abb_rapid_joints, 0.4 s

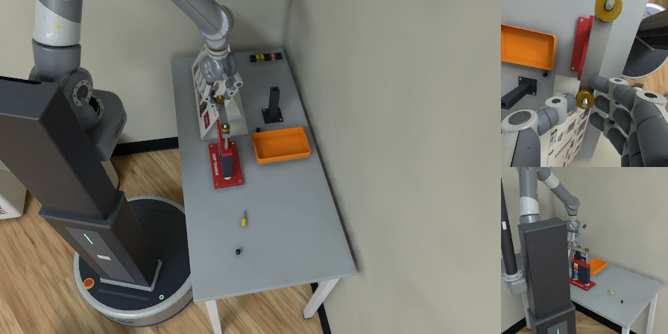R joints 14 24 -49 125 15 49 146, 289 -355 1059, 0 0 -100, -49 87 0, 25, tips 0 -24 176, 30 18 177, 0 24 179, -30 19 177. Torso joints 874. Base. Camera -561 -576 1981, 54 7 -84, 17 -99 3
MoveAbsJ [13.6,23.8,-49.4,125.2,14.6,49.2,146.4], vmax, fine, tool0;
g_MoveTo 25.4;
Set_thumb [0.0,-24.2,175.8];
Set_index [30.3,17.8,177.2];
Set_middle [0.0,24.5,178.7];
Set_ring [-30.3,19.3,176.9];
Set_torso [874.1];
Set_base [0.0,0.0,0.0];

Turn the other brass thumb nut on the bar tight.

MoveAbsJ [11.2,24.9,-52.2,125.1,16.1,50.0,160.0], vmax, fine, tool0;
g_MoveTo 34.7;
Set_thumb [0.0,-29.4,174.9];
Set_index [30.3,23.6,177.2];
Set_middle [0.0,28.9,177.8];
Set_ring [-30.3,24.3,176.9];
